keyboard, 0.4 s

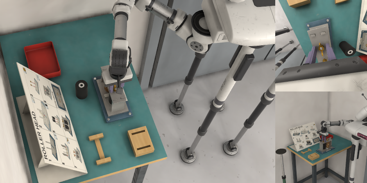R 59 1563 881, 0 100 1, -95 0 -32, 31. Camera 1701, 8 87 48, 100 -9 0

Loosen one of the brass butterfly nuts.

> x31
